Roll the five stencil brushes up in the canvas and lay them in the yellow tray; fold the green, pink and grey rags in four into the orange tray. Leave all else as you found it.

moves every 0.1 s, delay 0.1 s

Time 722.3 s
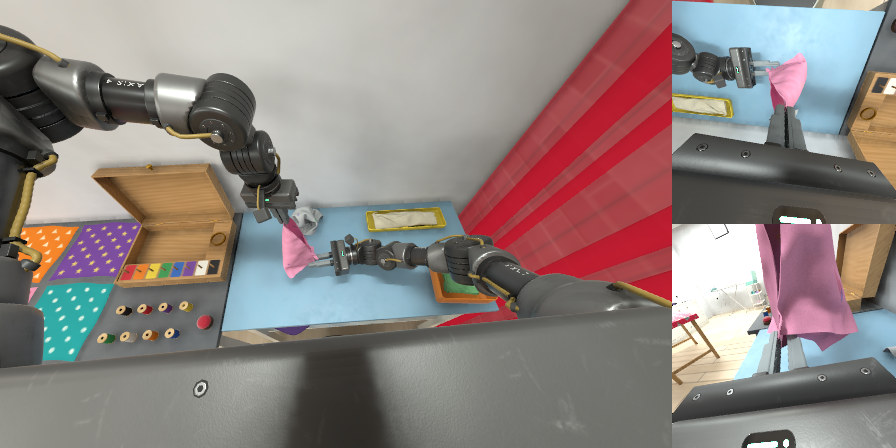C557 R479681324401503483483500599003e581626302 L470626329510599501401510510003e406539318 E495557

hold
hold
hold
hold
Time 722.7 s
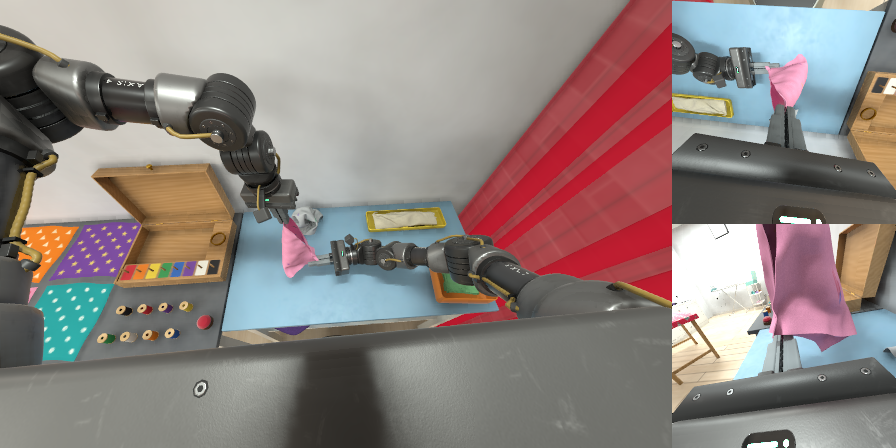C557 R479681324401503483483500599002e581626302 L470626329510599501401510510003e406539318 E495557

hold
hold
hold
hold
hold
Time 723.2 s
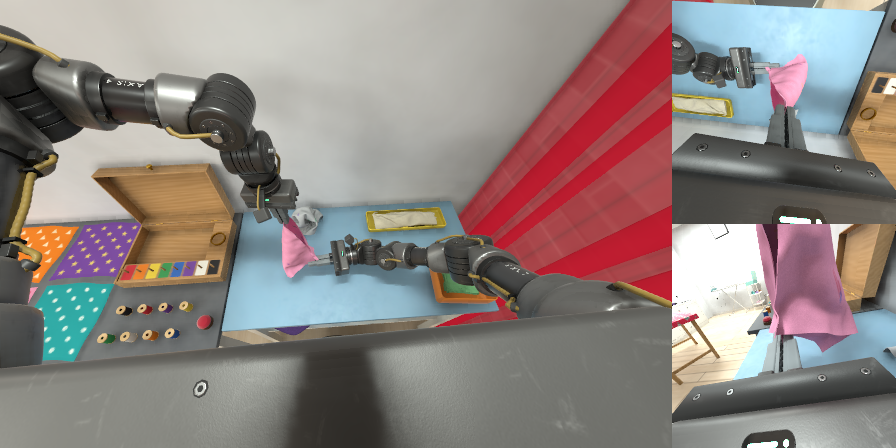C557 R479681324401503483483500599002e581626302 L470626329510599501401510510003e406539318 E495557

R500499499 L500499500500499500500
R502499499500500499500 L500499499500498499500
R504498499500500498500 L500500499499498499500
R506497498500501497500 L501500499499496499500
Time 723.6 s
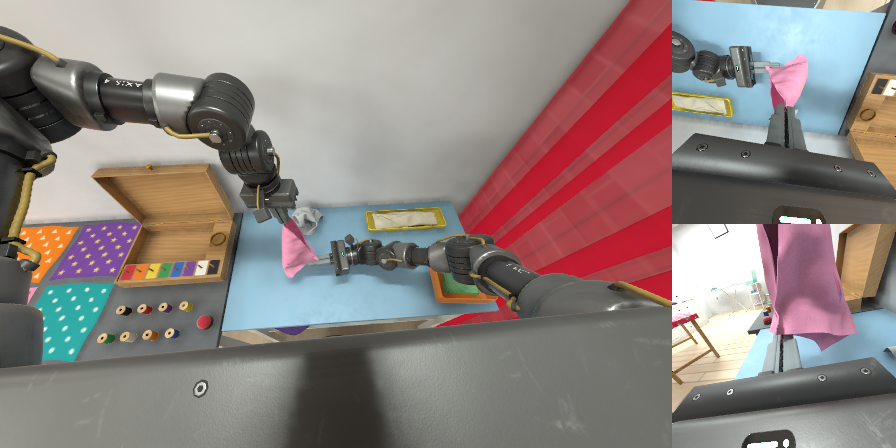C557 R480681323401504483483500599002e582626303 L469626329511599501401511508003e405539318 E495557

R508495496501501496500e514490506 L502500499499494499500
R511493495501500496500 L502500498499493498500
R513492495501500495500 L502500497499492497500
R514492493501501493500 L502500497499490497500
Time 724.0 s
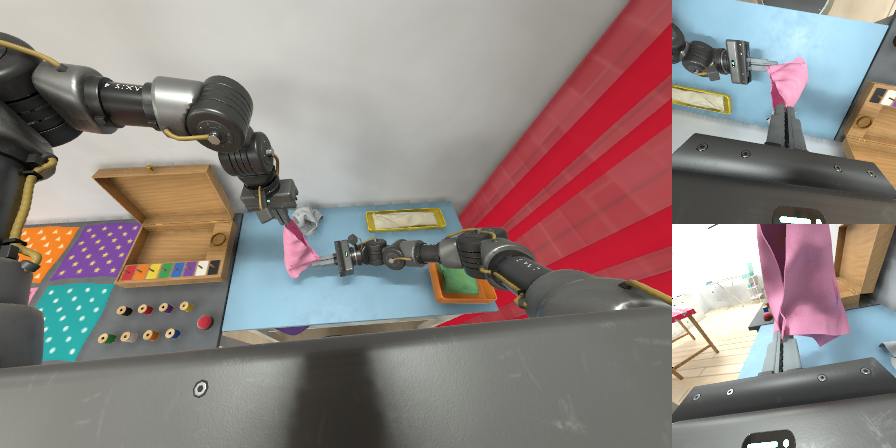C557 R483679322402510484484500599002e588622305 L470627328513599500401513499003e404540318 E495557

R514491493501501493500 L502500497498489497500
R516491493501501492500 L502500497498488497500
R516490493501501492500 L502500497498488497500
R517490493501501492500 L502499497498489497500
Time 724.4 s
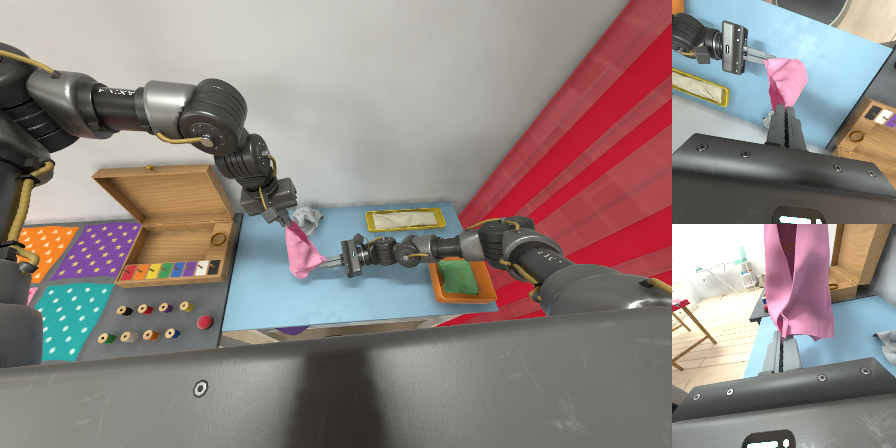C557 R490675319403521487486500599002e599615307 L471627327517598500403517482003e402542317 E495557

R517490493501500493500 L502499497498489496500
R516490494501500492500 L502500496498488496500
R516491494501501491500 L503501496498488497500
R517491494501501491500 L504501496498488496500
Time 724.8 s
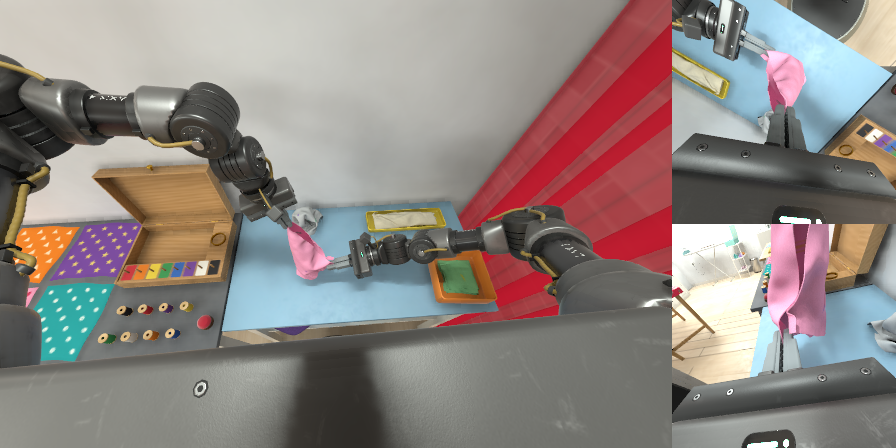C557 R497671316406533488488500599002e608607309 L472627326522597501409521465003e398545316 E495557

R517491495501501491500 L505501496497488496500
R517491496501501490500e514477506 L505502495496488496500
R518491497501500490500 L505502494496488495500
R518491497501500489500 L506503494496487495500
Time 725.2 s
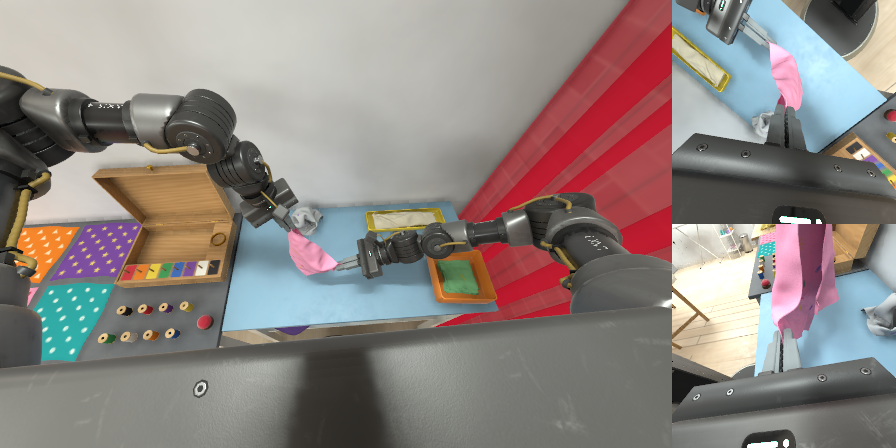C557 R504667314412546491489500599002e615599311 L474627324528596501417524449003e396548315 E495557

R518491497501501488500 L506503494496487495500
R519491497501501488500 L507503493496487495500
R519491497501500488500 L507502493496487494500
R519491497501500488500 L507503493495487494500
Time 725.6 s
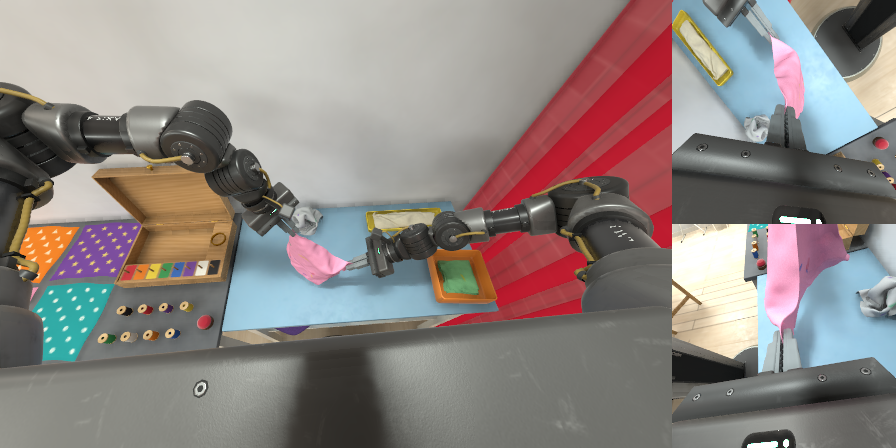C557 R512664313420560492491500600002e620589312 L477628321535594501431527433003e394552314 E495557

R518491498501501488500 L506503493495488495500e494507497
R518492498501501488500 L506503494496488495500
R517492498501500489500 L507504493496488495500
R517492497500500489500 L507505492495488495500
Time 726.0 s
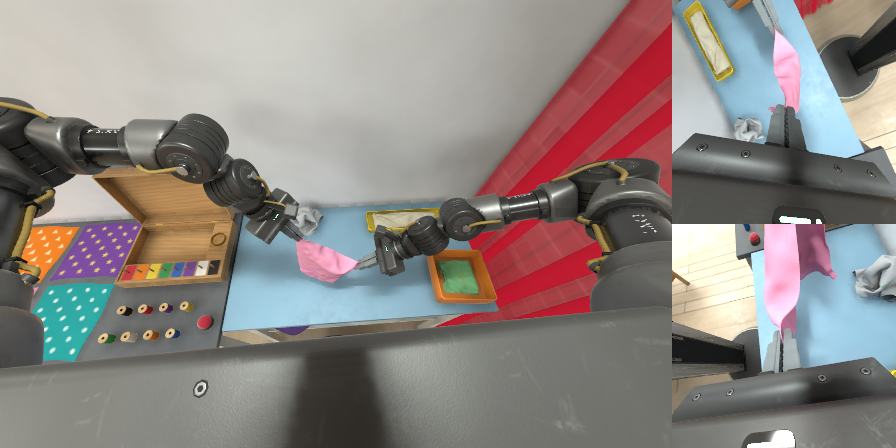C557 R520660312432573494492500600002e623581314 L480630319542591502446526420003e391556313 E495557

R516492498500500489500 L507506493495488495500
R514492498501500489500e492478511 L506507493495489495500
R513493498501500489500 L505508493495490496500
R513493498501500489500 L506509492494490496500
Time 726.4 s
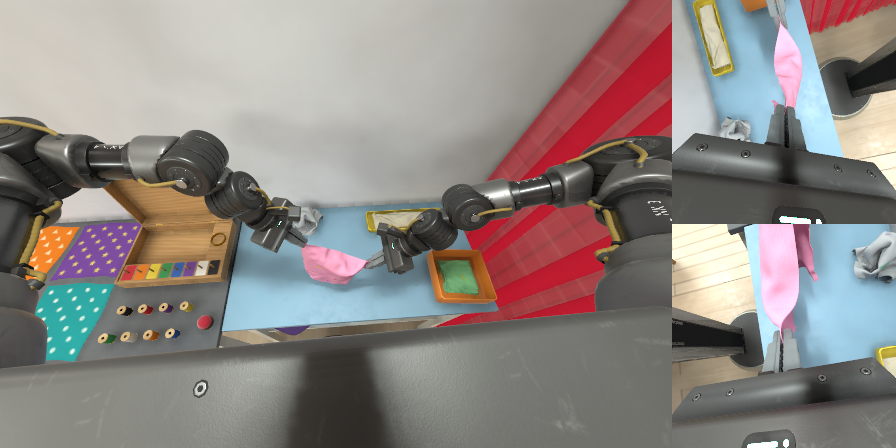C557 R527657311444583495492500600002e622572317 L482633316547588503462523410003e389561311 E495557

R513493498501500490500 L506509492494490496500
R512493498501500490500 L506509492494490496500
R512493499500500489500 L507510492494490495500
R512493498500500489500 L506510491494490495500
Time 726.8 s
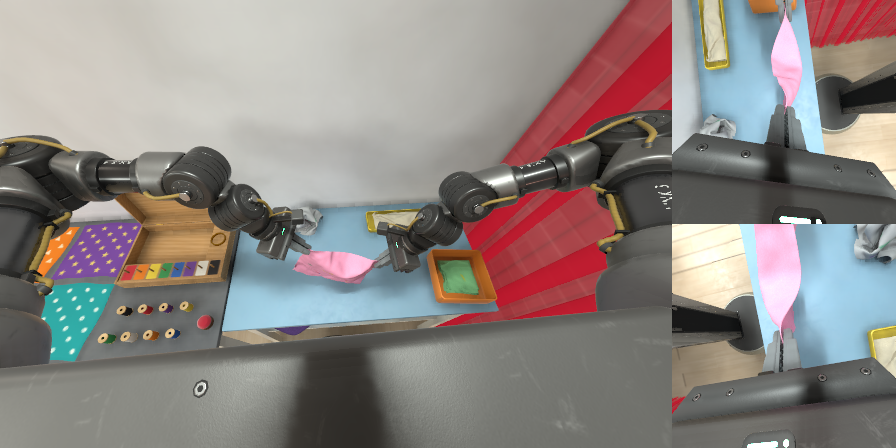C557 R532654311457590497492500600002e618564321 L485637312552585503478517404003e388568310 E495557

R512493498501500490500 L506510492494490496500
R512493498501500490500 L506510492494490496500
R513493499500500490500 L507510492494490496500
R511493498500500490500 L505509492495491496500
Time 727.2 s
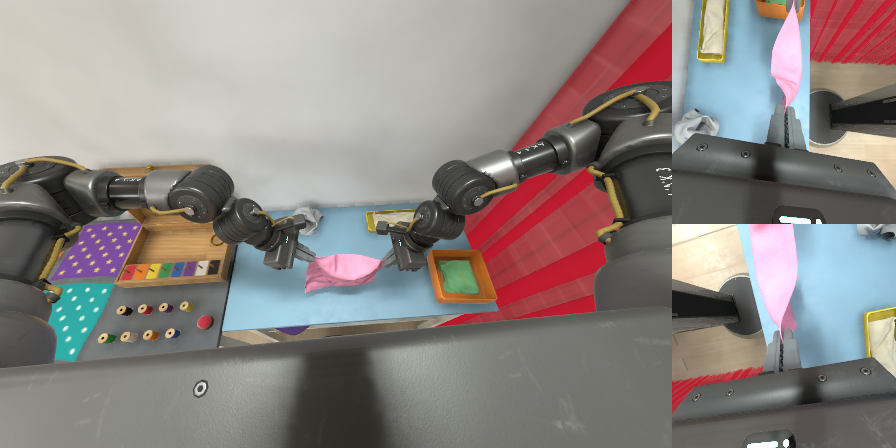C557 R537651310471596498492500600002e612557325 L488641309557582503493509401003e387575308 E495557

R510494498501500491500 L505507493495492497500
R508495498501500493500 L504506494496493497500
R507496499500500494500 L504505496497494498500
R506497500500500496500 L503504497498496498500
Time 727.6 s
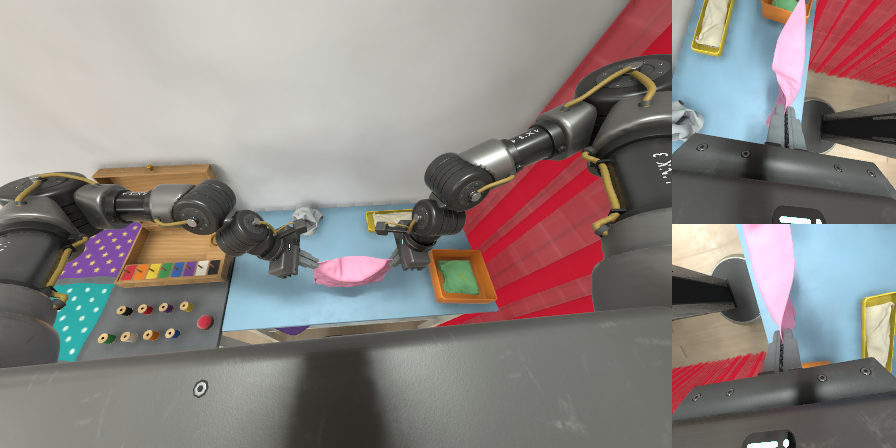C557 R542648309482598499492500600002e606550328 L490644306560580504505502400003e387581305 E495557

R504498500500500497500 L502503498498498499500
hold
L500501499500499500500
R500499500
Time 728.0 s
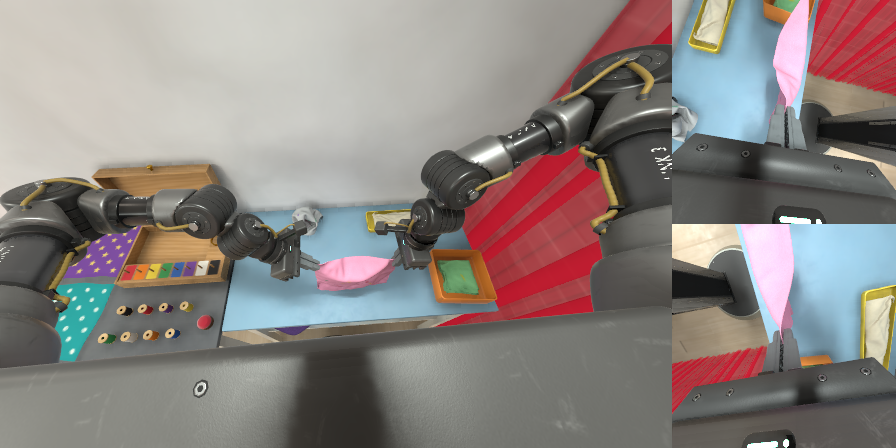C557 R543647309486599499492500600002e603548329 L490645306561579504508500400003e386583304 E495557

hold
hold
hold
hold
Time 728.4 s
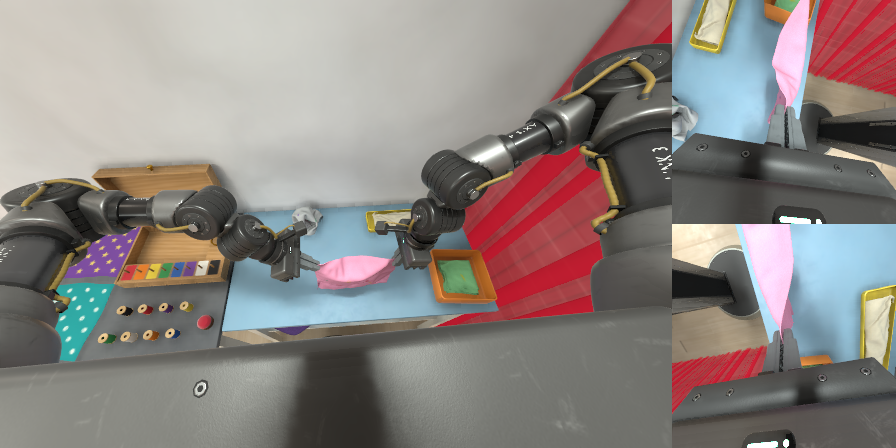C557 R543647310486599499492500600002e603548329 L490645305561579505508500400003e386584304 E495557

hold
hold
hold
hold
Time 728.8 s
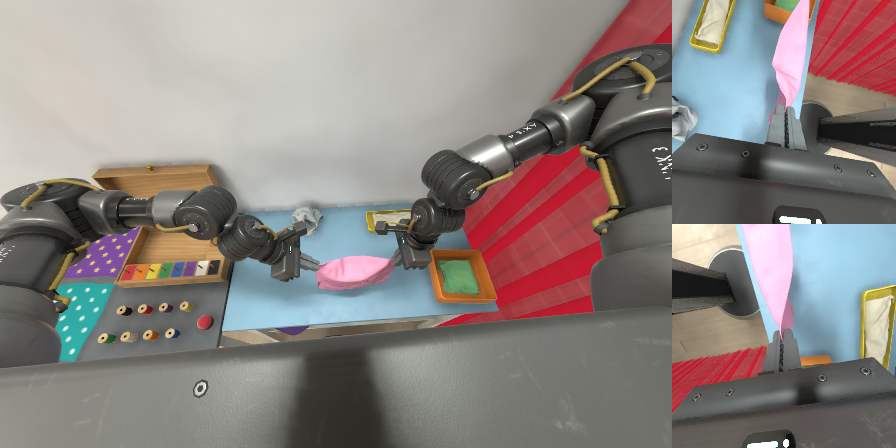C557 R543647309486599499492500600002e603548329 L490645306561579505508500400003e386583304 E495557

hold
hold
hold
hold
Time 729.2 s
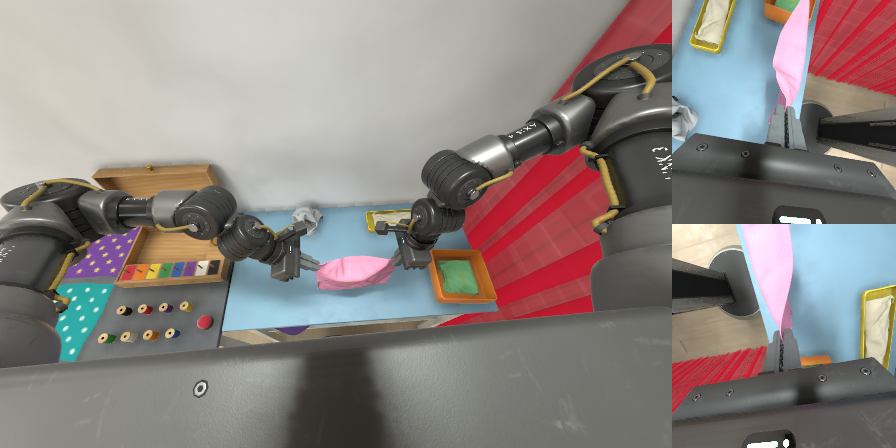C557 R543647309486599499492500600002e603548329 L490645306561579505508500400003e386583304 E495557

hold
hold
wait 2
R500501499
R501502499 L500501500
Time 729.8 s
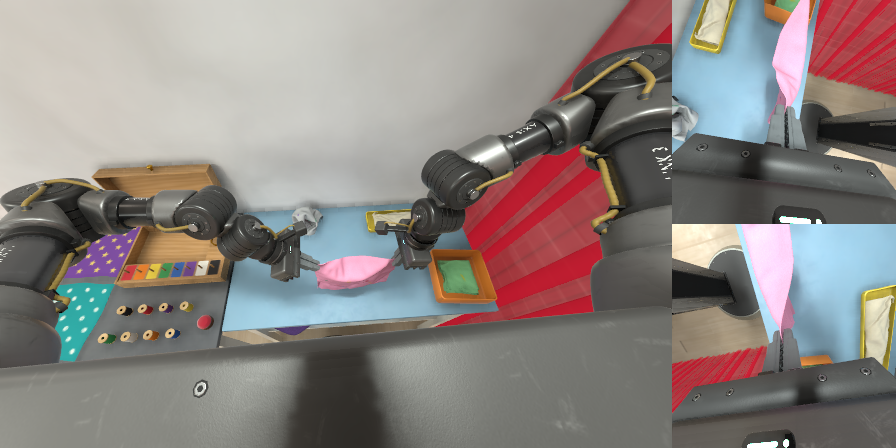C557 R543647309486599499492500600002e603548329 L490645306561579505508500400003e386583304 E495557

R502504500500500499500 L499503500
R502506501500500498500 L498506500e498501498
R502508502500500498500 L497510501
R503511503500500498500 L496512502
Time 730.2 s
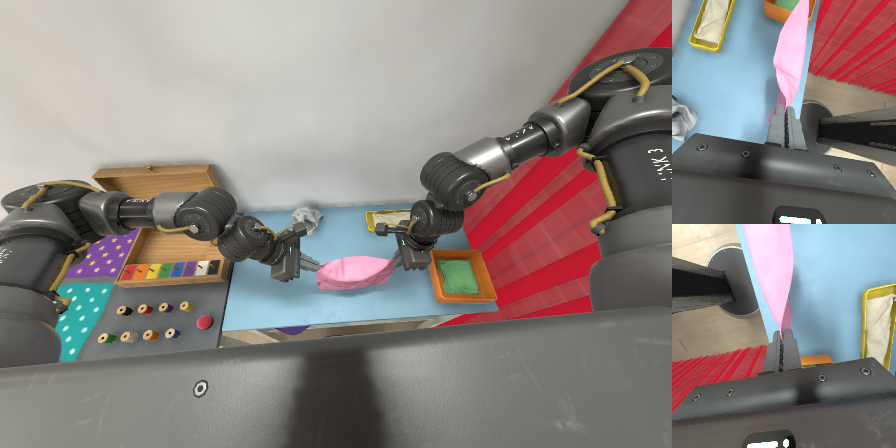C557 R543649310487599499492500600002e602549330 L490647306561579505508500400003e386584304 E495557

R502513504e496507502 L497513504
R501513507501500499500 L498513506
R501512509 L499513508
R500512510 L499513510
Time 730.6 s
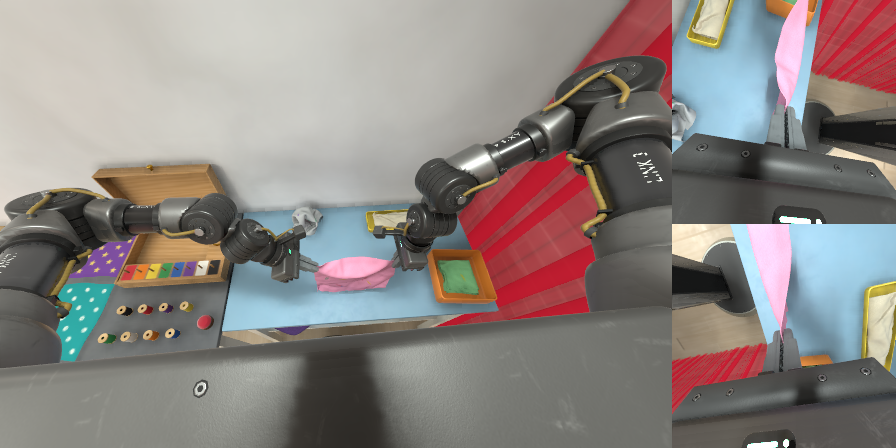C557 R544654311489599499492500600002e601552330 L489652307561579505508500400003e385587302 E495557

R500512511 L499512511
R499511512 L499511511
R499509513 L499510512
R499508513 L499509513
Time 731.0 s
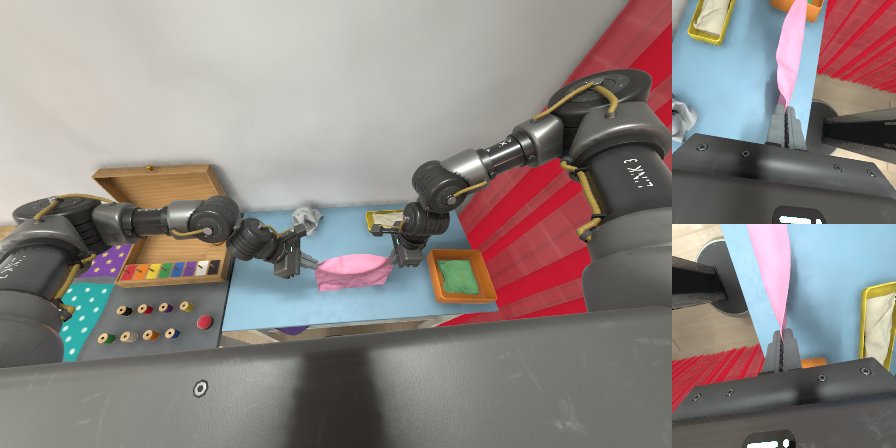C557 R544659316489599499492500600002e601556330 L488657312561579505508500400003e385590301 E495557

R499507514 L499507514
R499506515 L499506515
R499505515 L499504515
R498504515 L499504515
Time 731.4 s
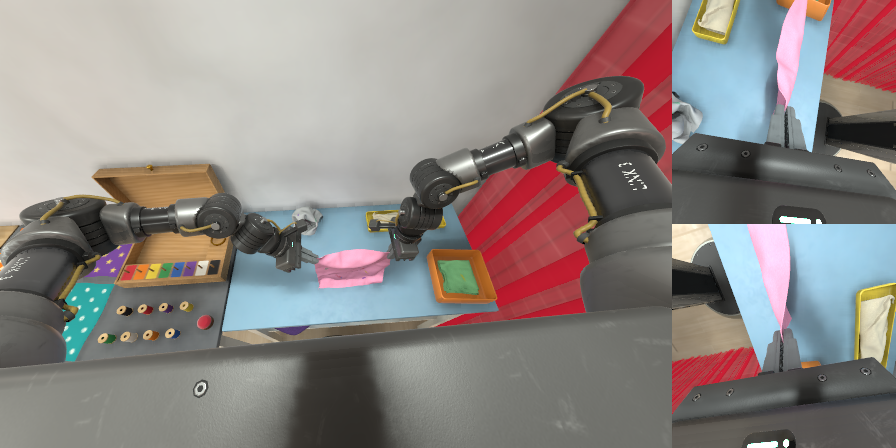C557 R544662322489599499492500600002e601558330 L488661318561579505508500400003e387591301 E495557

R498503516 L498503516
R499503516 L498503516
R499503516 L499503516e504495505
R499503515 L499503516
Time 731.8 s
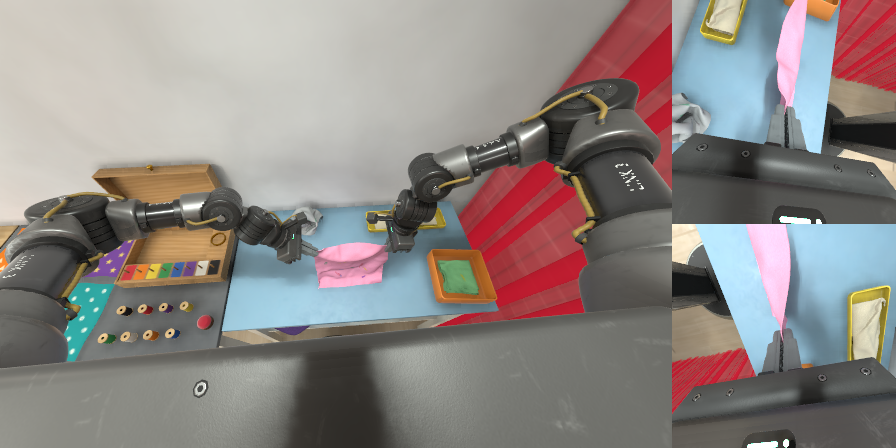C557 R543664329489599499492500600002e601559330 L487662324561579505508500400003e388591302 E495557

R499503515 L498503516
R499504516e495499502 L499504515
R499505516 L499504515
R499505515 L499505515
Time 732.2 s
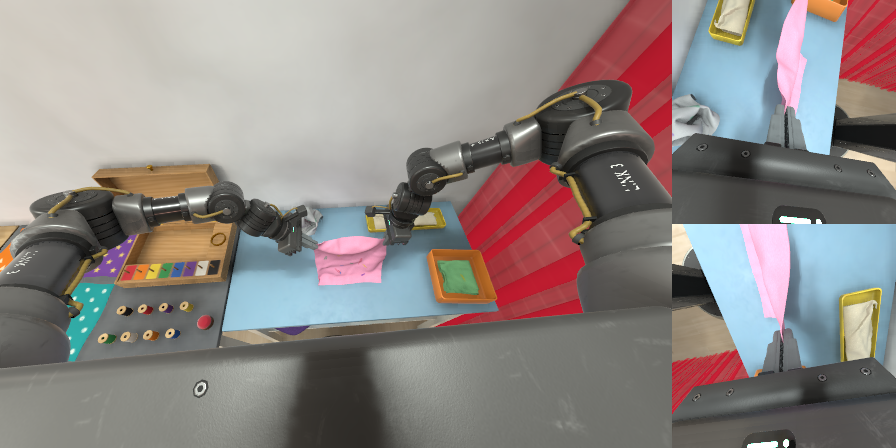C557 R542665335489599499492500600002e599559331 L487664331561579505508500400003e390589304 E495557

R499507513 L498507514
R499509512 L499509512
R499510511 L499510511
R499511511e497511500 L499511511
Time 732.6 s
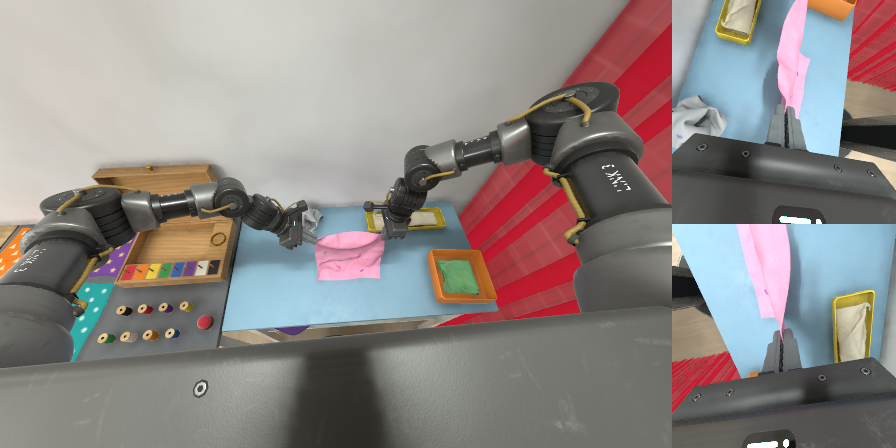C557 R542668341489599499492500600002e597561331 L486667337561579505508500400003e393590305 E495557

R499512511e498516499 L499512512
R499512511e498514499 L499512511
R499512511 L499512511
R499512511 L499513510
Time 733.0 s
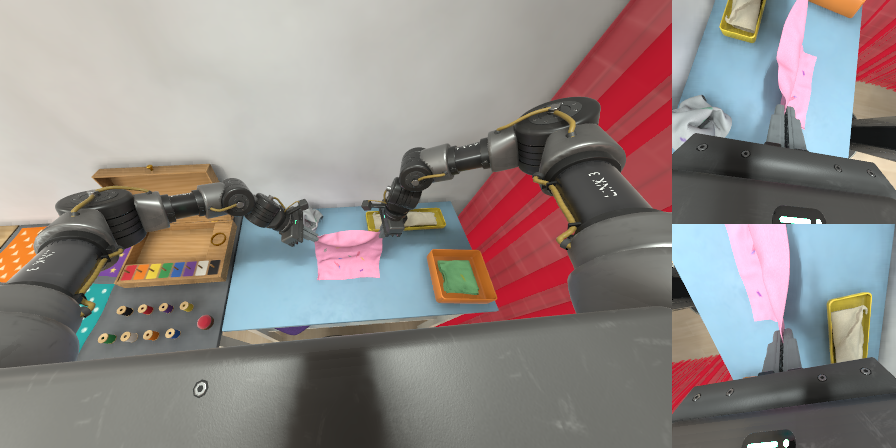C557 R542673346489599499492500600002e595566331 L486672342561579505508500400003e396592306 E495557

R500512510 L499513510
R499513510 L499513509
R499513510 L499513510
R500513509 L500513510
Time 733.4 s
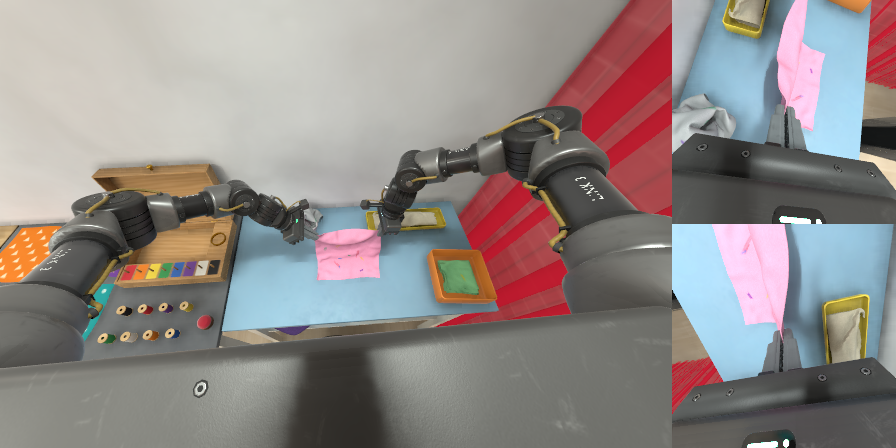C557 R541678350489599499492500600002e592570332 L486677346561579505508500400003e400594307 E495557

R500512508 L500512509
R500511507 L499511507
R499509506 L499509506
R499507505 L499507504
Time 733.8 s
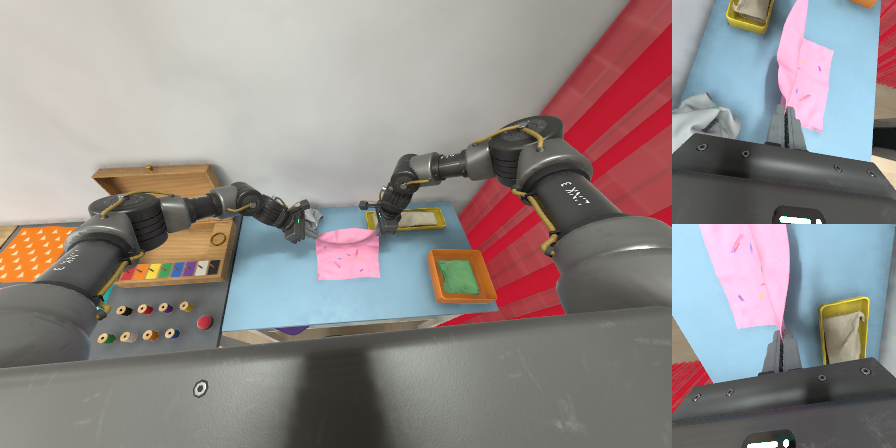C557 R541684354489599499492500600002e589574332 L485682350561579505508500400003e404597308 E495557

R499504503 L500504503
R500502501 L500502501
hold
L500500500
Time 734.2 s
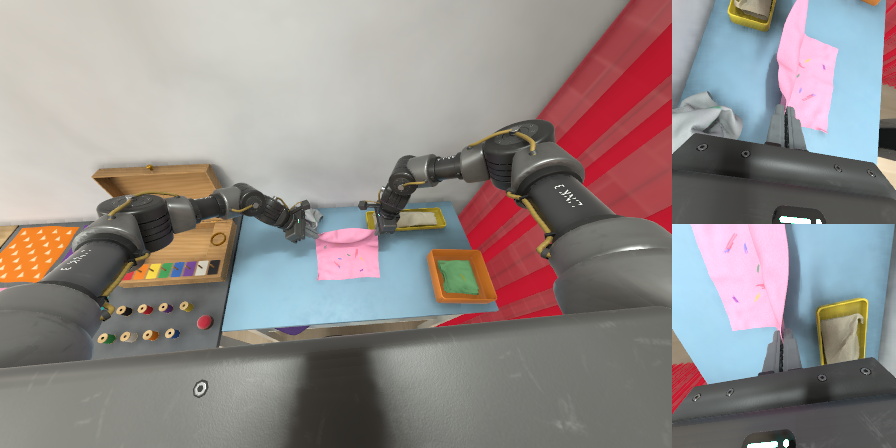C557 R541686356489599499492500600002e588576332 L485684351561579505508500400003e406598308 E495557

hold
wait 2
L500500499
R500500499 L500501498500500501500
R501502495502500501500 L500502496502500504500
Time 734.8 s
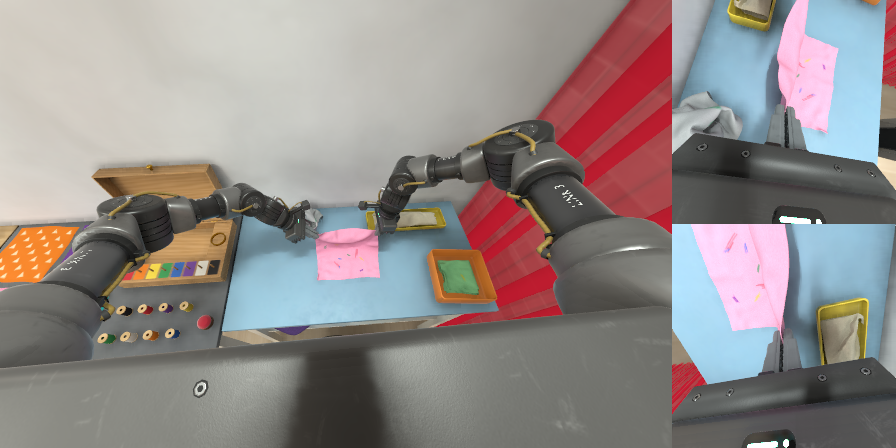C557 R541686355489599499492500600002e588576331 L485685351561579505508500400003e406598308 E495557

R501503492505501503500 L501503493503500506500
R501504489507501504500 L501505490505500508500
R501505487508500504500 L501506488506500510500
R502507485509500504500 L501507487507500510500e501498501
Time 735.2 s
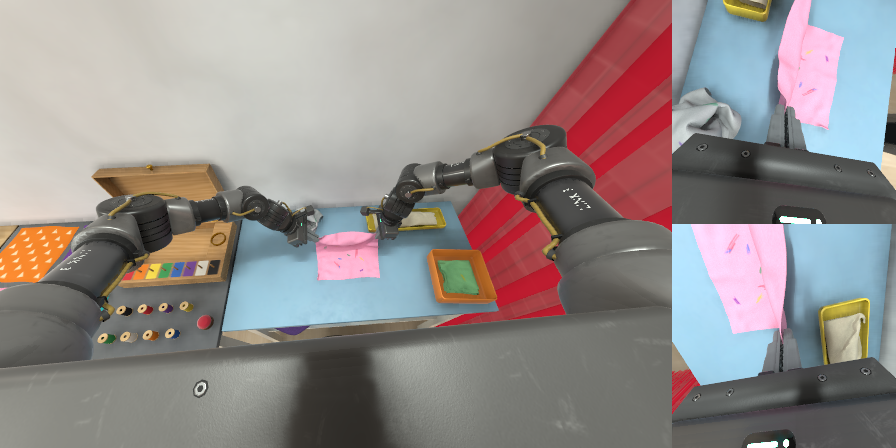C557 R541687352485599507493492599002e593577330 L485686348553584510508506401003e405598308 E495557

R501508485510501504500 L500507487508500509500
R501509486511501503500 L500509486509500507500
R501510485511500502500 L501510485510500504500
R501509485511500501500e517521485 L501511484511500502500
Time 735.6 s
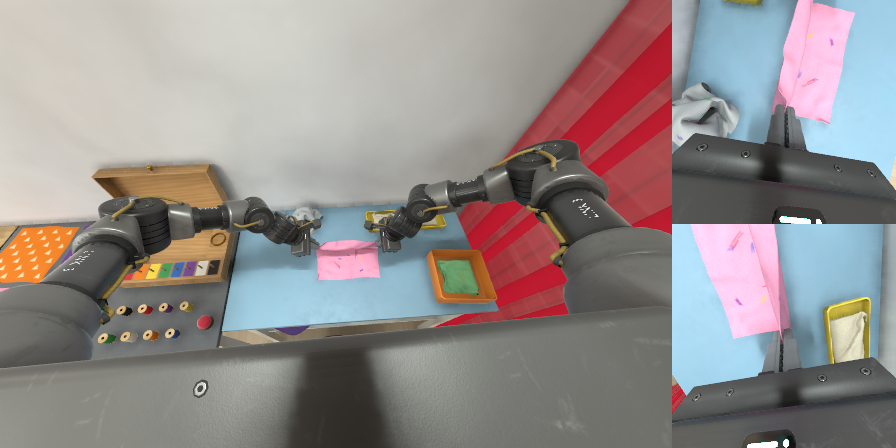C557 R542691346481596521494477597002e601582326 L486690342543588520506519402003e405598307 E495557

R501509486511501501500 L500511484511500501500
R501510487511501501500 L501510485511500500500
R501511487511501501500 L501510485511501500500
R501512487510501500500e509523484 L501512486511501501500
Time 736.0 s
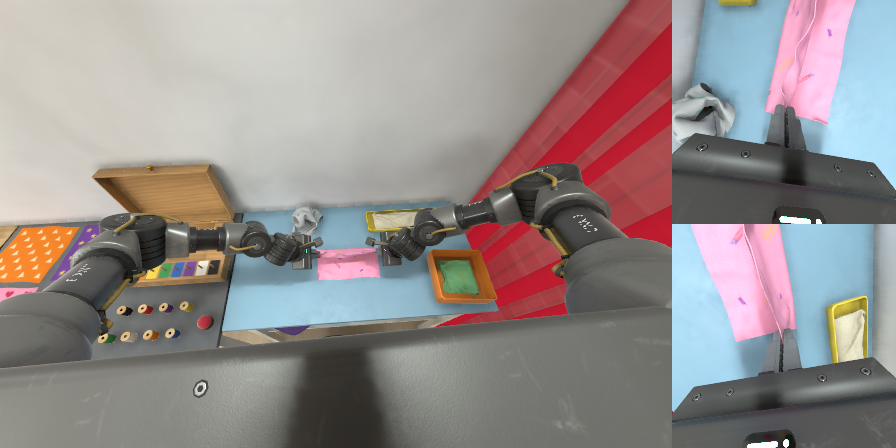C557 R542695340480591536495462593002e607590320 L486694336542584534506535406003e402605302 E495557

R501513488510500500500e510526480 L501513487511500501500
R501514489510500501500e510527478 L501514487510500500500
R501514489510500501500e508528477 L500515487510500500500
R501515489510501501500e504529477 L501516488510501500500
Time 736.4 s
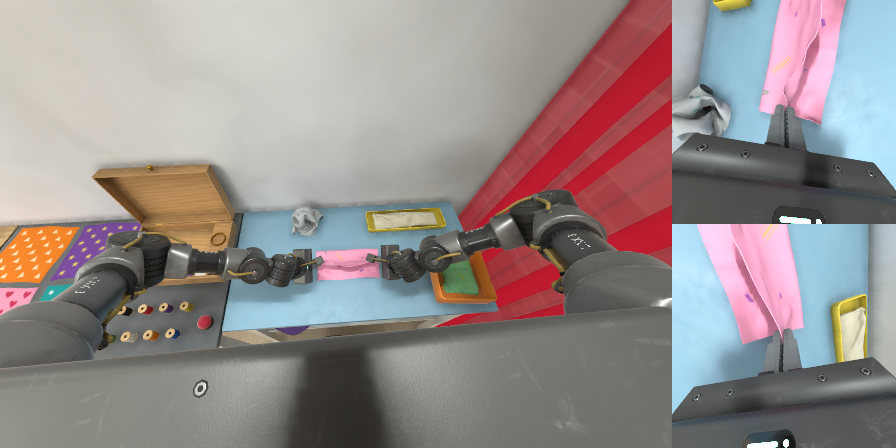C557 R542701335480585548496450587002e610600313 L486700330541579546505548412002e401612296 E495557

R501515491510501501500e500528477 L501515489510501500500
R501514492510500501500e497527478 L500515490510500500500
R501514493509500500500e495526479 L500515491510500500500
R500512495508500500500e494523482 L501513493508500500500
